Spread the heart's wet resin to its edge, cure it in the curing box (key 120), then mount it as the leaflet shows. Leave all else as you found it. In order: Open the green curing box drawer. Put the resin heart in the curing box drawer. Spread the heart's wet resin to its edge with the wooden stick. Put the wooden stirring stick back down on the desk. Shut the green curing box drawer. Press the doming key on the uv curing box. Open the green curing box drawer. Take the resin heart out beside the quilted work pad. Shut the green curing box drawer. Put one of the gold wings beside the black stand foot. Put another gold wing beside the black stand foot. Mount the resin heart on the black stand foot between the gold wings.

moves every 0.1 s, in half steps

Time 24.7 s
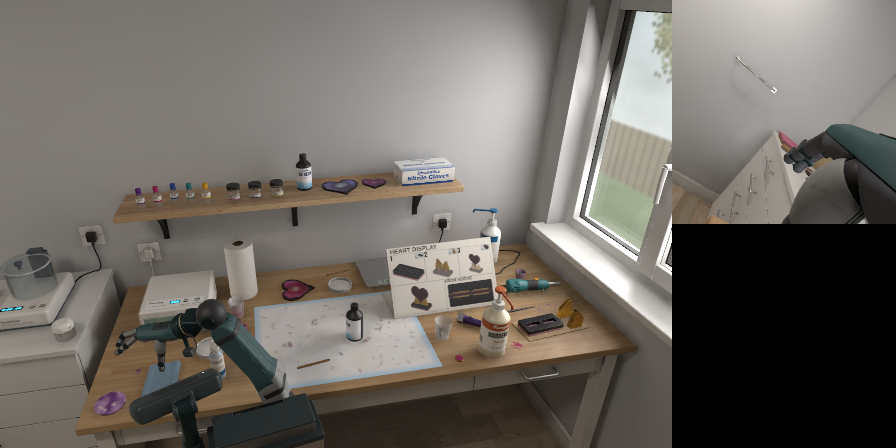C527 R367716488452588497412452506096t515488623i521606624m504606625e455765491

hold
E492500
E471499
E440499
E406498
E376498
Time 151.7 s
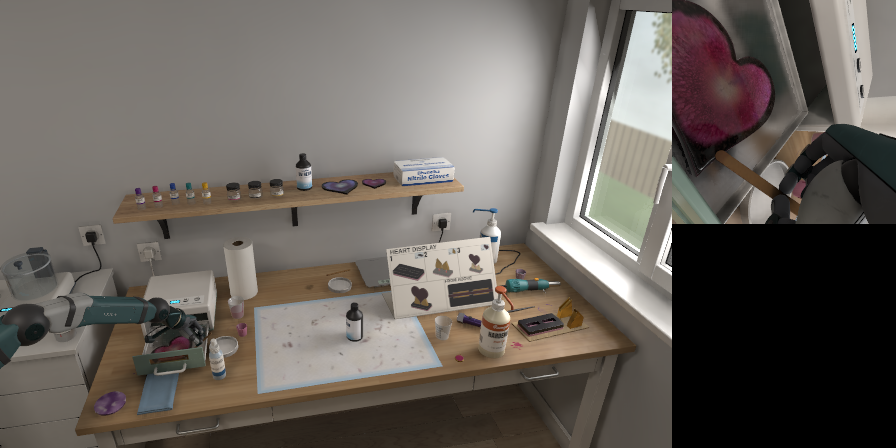C527 R383766562556582489489520597000t518537606i519557607m506545564e312677476

R500500498490494503500
hold
hold
R502500500
hold
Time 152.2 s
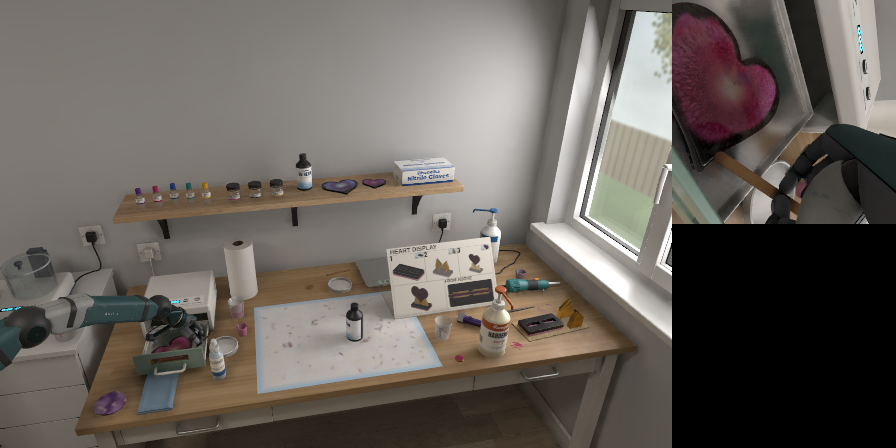C527 R383766562556582488487524596000t518537606i519557607m506545564e312679476

hold
R500502498494496501500
R501504496490494503500
R503504496488492502500
R503504496488492502500
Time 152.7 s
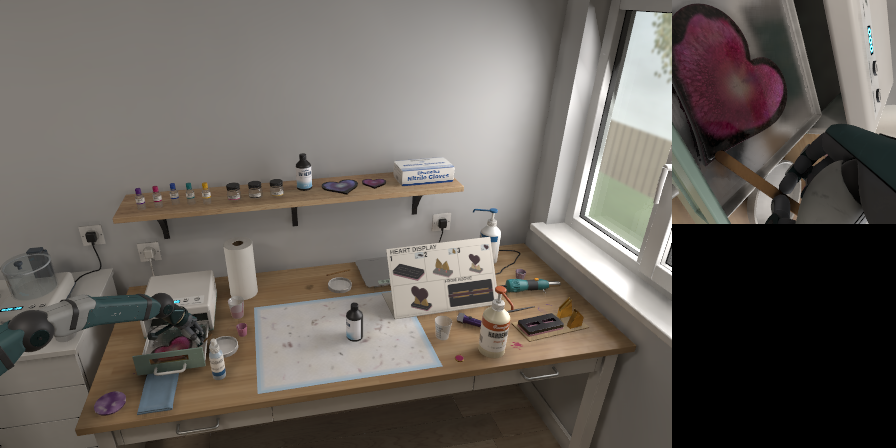C527 R384766561555582484482530594000t518537606i519557607m506545564e313682477

R503502496490494503500
R501504496492496503500
hold
hold
R498498500502500498500
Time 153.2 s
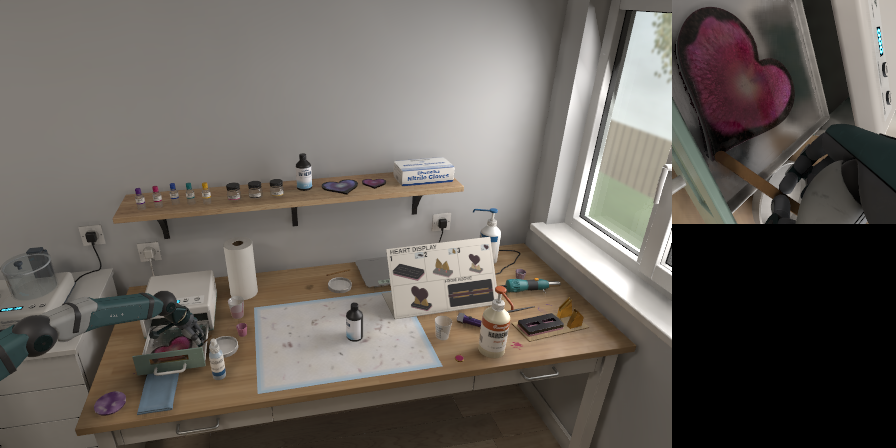C527 R384767560554582482479534592000t518537606i519557607m506545564e313686477

R496498501504502499500
R490496501506502499500
R486498500504502499500
R484498500504502499500
R484500498504500499500
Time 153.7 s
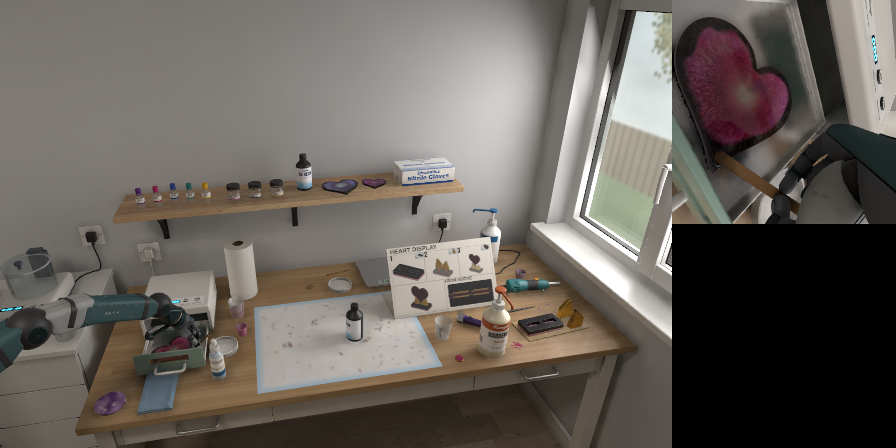C527 R381767560555582484481530593000t518537606i519557607m506545564e312681477

R486498498
R490498501
hold
R498502500
hold
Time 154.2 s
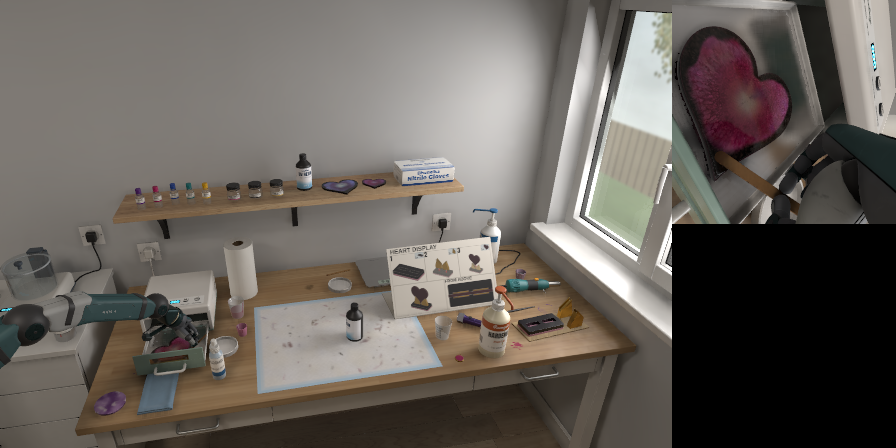C527 R379767560555582485481530594000t518537606i519557607m506545564e311678477

hold
R494500499
R486500498498498502500
R482500498498496502500
R482500498
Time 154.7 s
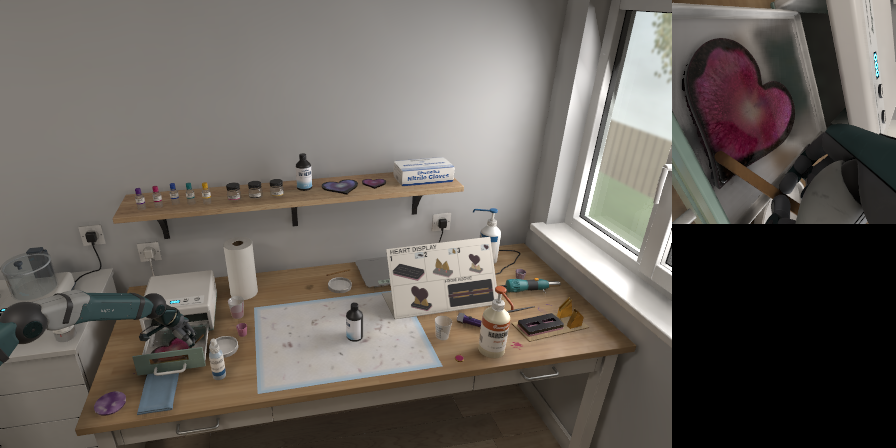C527 R376767560555582485479531593000t518537606i519557607m506545564e310676477

R482500498500498500500
R480498497
R478500497500498500500
R478498499502498500500
R478500499502498498500
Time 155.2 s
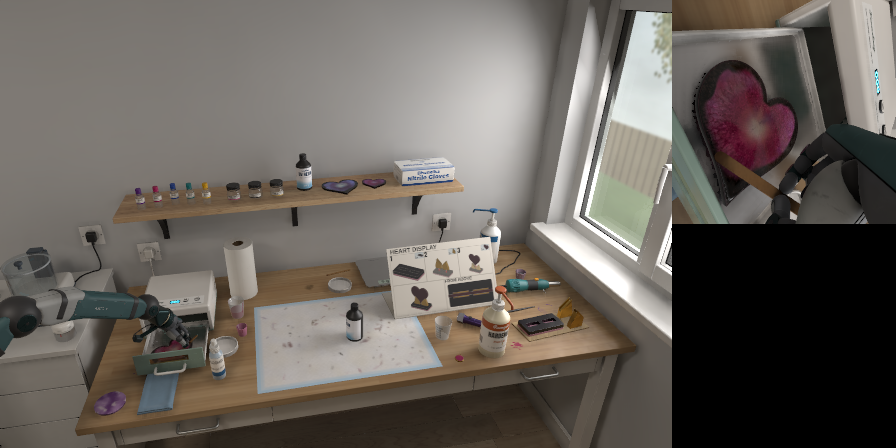C527 R371767560556582487478530593000t518537606i519557607m506545564e308672477

R478500497
R478498497502498500500
R476498497
R476498497502498500500
R478500497
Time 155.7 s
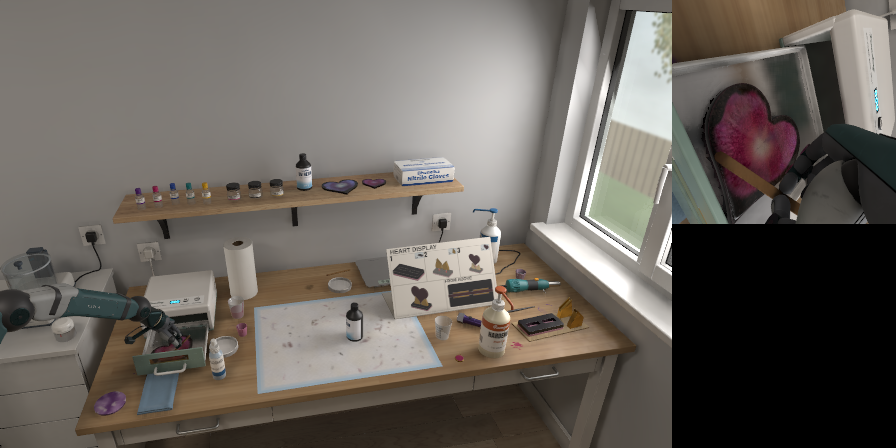C527 R365766559556582489477529593000t518537606i519557607m506545564e305667476

R480500499504500499500
R480498499506502499500
R480496499506502499500
R482498498506502499500
R486498498506502499500
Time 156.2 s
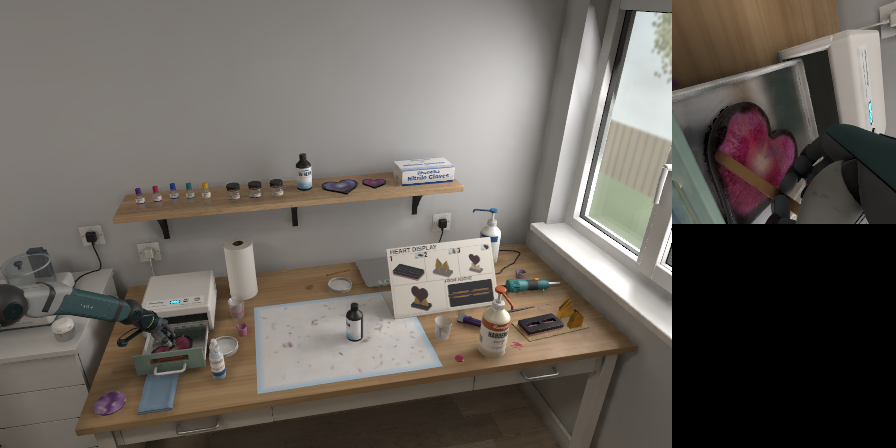C527 R361766559557582493478524595000t518537606i519557607m506545564e303663476

R488498498506502499500
hold
hold
hold
R494500499504502501500
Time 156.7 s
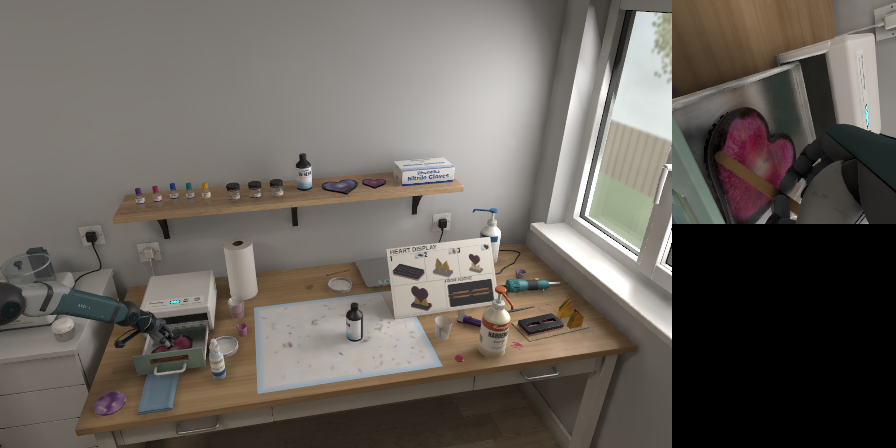C527 R359766559557582494478522595000t518537606i519557607m506545564e302661475

R488498498510504499500
R484496498514506498500
R484496500514504498500
R484496502514504498500
R483496504516504498500
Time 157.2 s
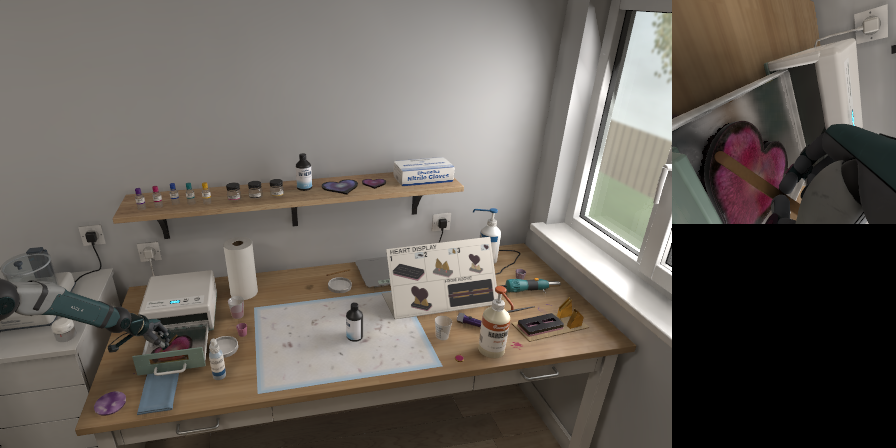C527 R356765559558581502483510598000t518537606i519557607m506545564e300658475

R485498504516506498500
R487498506514504500500
R491498509514504500500
R492498511514504500500
R494500511512504502500
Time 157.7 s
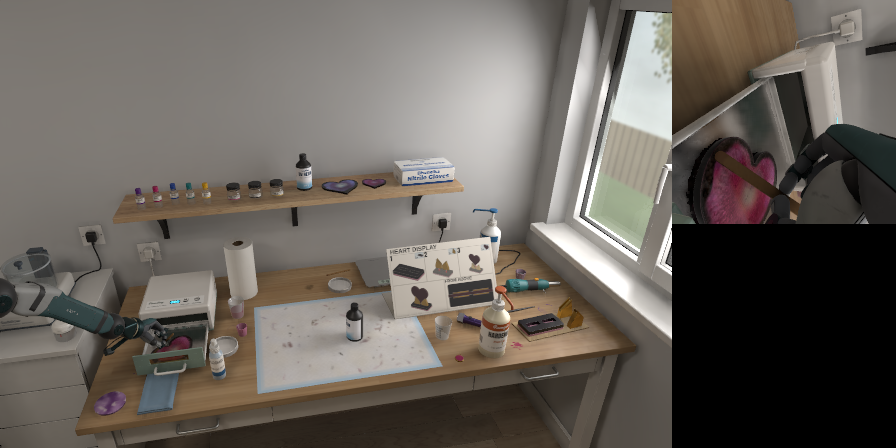C527 R353764562558581510487497599000t518537606i519557607m506545564e299657475

R496500514510504501500
R500500514508504503500
R504500515508504503500
R506502515506504503500
R506502515504504503500
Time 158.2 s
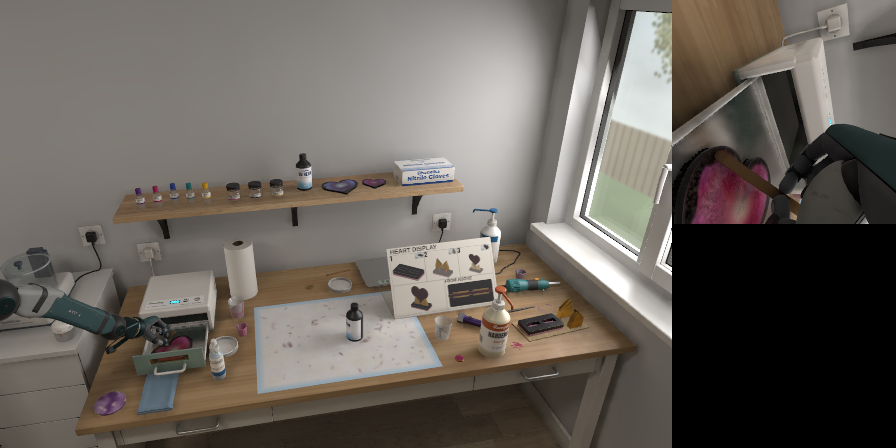C527 R353765566557581513490491599000t518537606i519557607m506545564e299659476

R508500513504504503500
R509500511504504503500
R509500509
R507500507502502502500
R505500505
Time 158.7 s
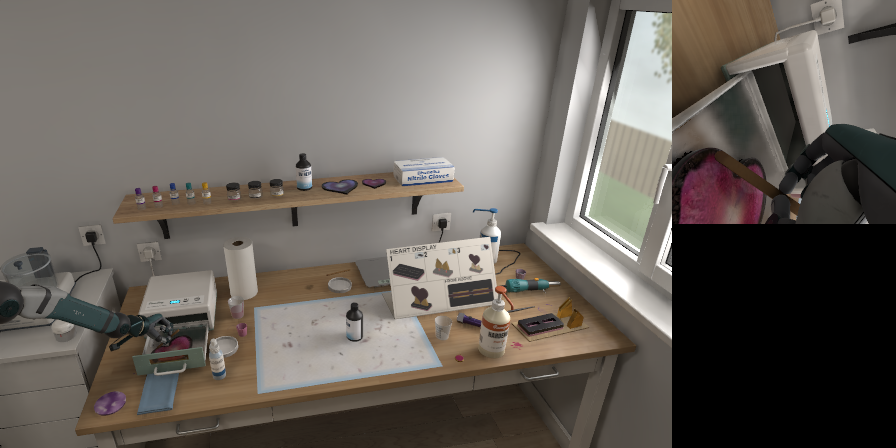C527 R355765568555582513493488599000t518537606i519557607m506545564e300661477

hold
hold
hold
R504500503
R509500505502502502500
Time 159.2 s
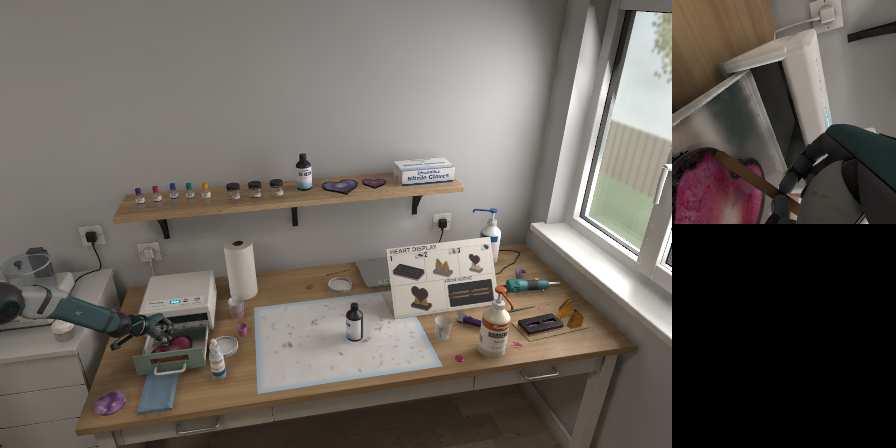C527 R356765569555582513494488599000t518537606i519557607m506545564e300662477

R513502506502504502500
R515500506
R515500506500502500500
R518498504502502500500
R518500502
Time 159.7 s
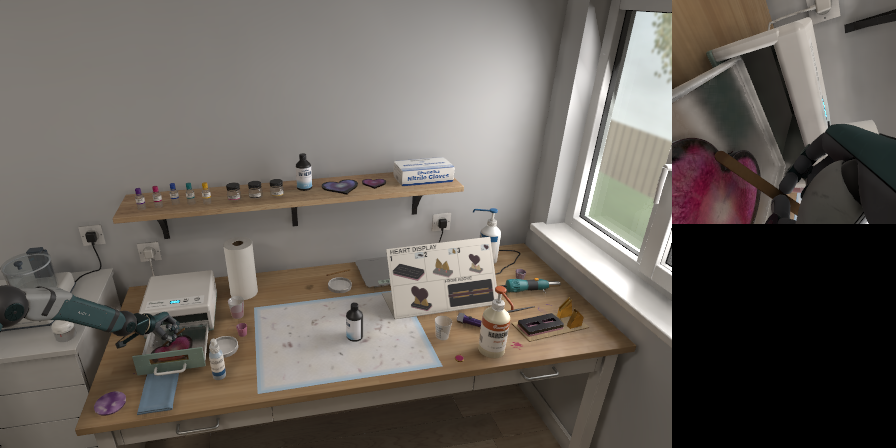C527 R360765570555583513496487599000t518537606i519557607m506545564e302665478

R516500500500502500500
R514500500
R514500498
R516500498500502500500
R516498500
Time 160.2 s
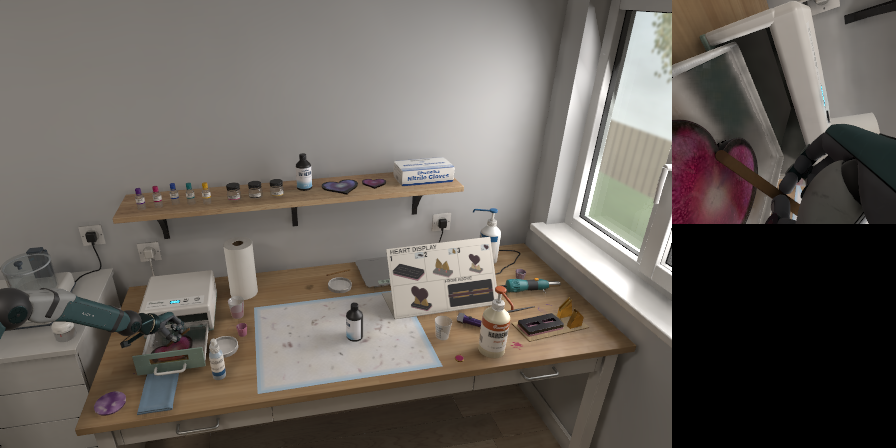C527 R364765570555583512498488599000t518537606i519557607m506545564e303666477

R512498500
R508500501
R506500503500500500500
R503500505502502502500
R501502506
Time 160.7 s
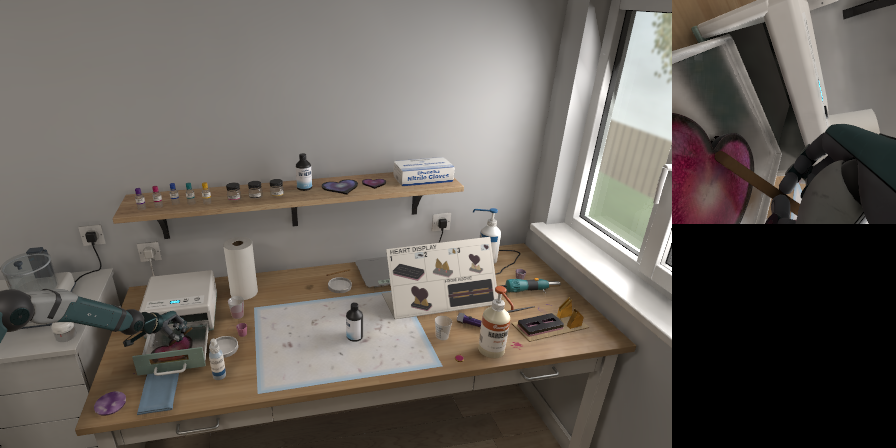C527 R365765571554583511499487599000t518537606i519557607m506545564e304667478

R499502510504502503500
R498502512506504503500
R498500512505504505500
R500502512505504505500
R502502512505504505500
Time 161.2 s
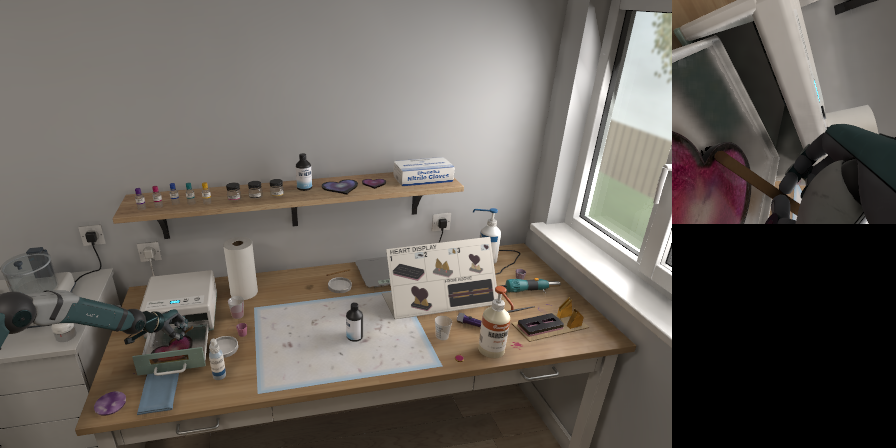C527 R365766574552585513503483599000t518537606i519557607m506545564e304670479

R502502512507504505500
R505500511508504503500
R503500506
hold
hold
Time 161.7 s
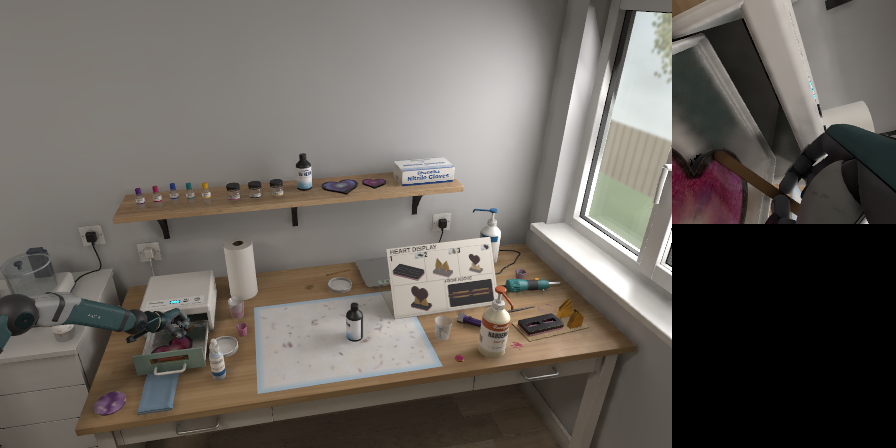C527 R366766576550585515505479598000t518537606i519557607m506545564e304672479

hold
R501502504502502502500
R505502507506504503500
R509502509508504503500
R511502508508504501500
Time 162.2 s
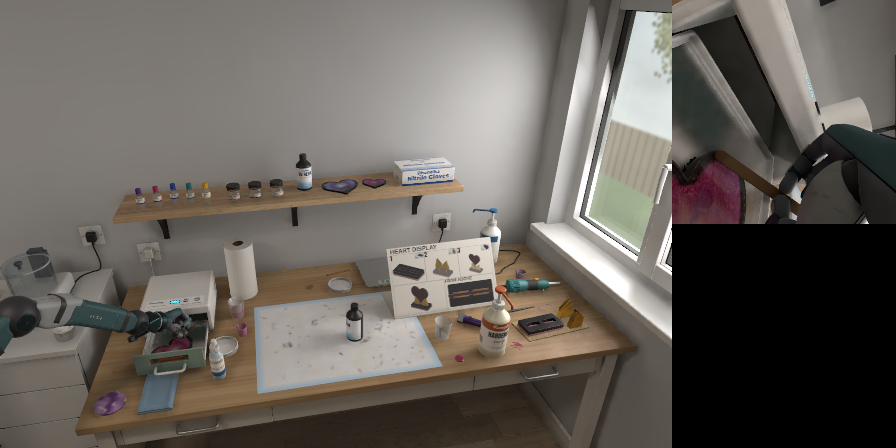C527 R367766578549585517508476597000t518537606i519557607m506545564e305674480

R513500508508504501500
R513500506508504503500
R515502506506504503500
R518500504504504501500
R518500504
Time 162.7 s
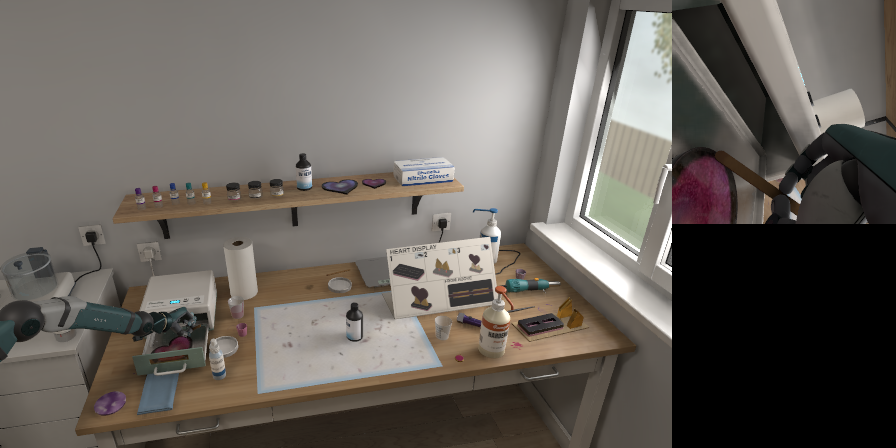C527 R371766579549585519512472595000t518537606i519557607m506545564e306677480

R518500502502502500500
R518500502500502500500
R520498501
R518498499496500499500
R518498499496500499500
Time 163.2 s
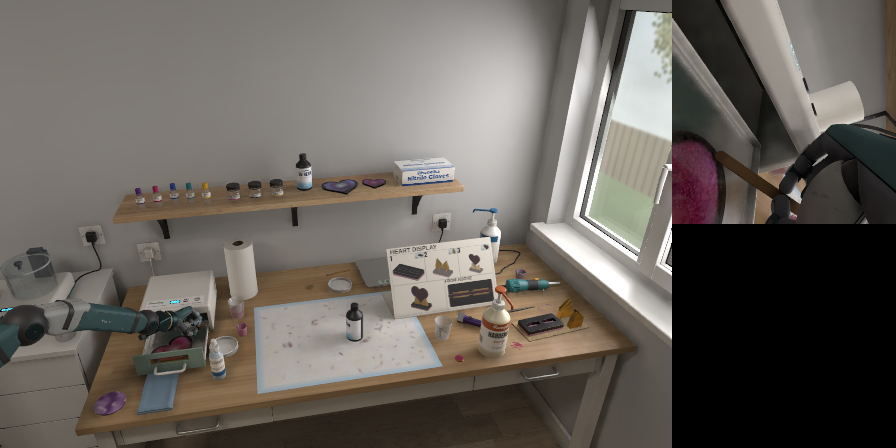C527 R375766580549585517513473595000t518537606i519557607m506545564e308680480

R517500496494500497500
R515498496494498497500
R513498496494498499500
R510498497494498499500
R506500497
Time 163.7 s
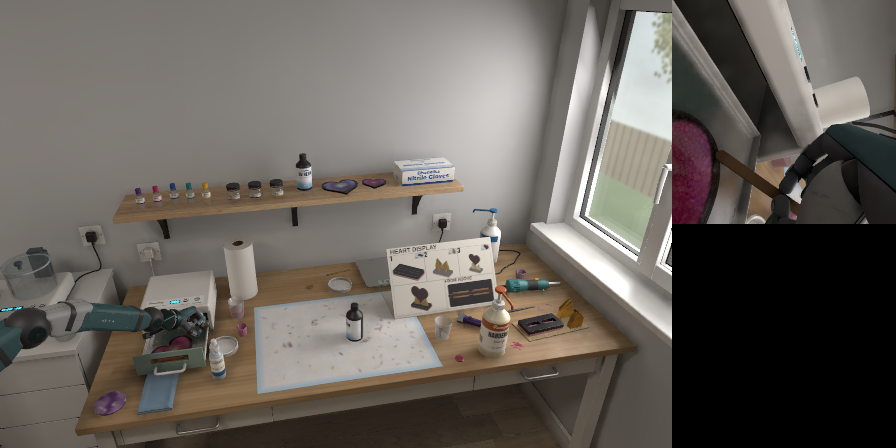C527 R379766579550585514512478597000t518537606i519557607m506545564e309682479

hold
hold
hold
R499498496498498500500
R495498489494496497500
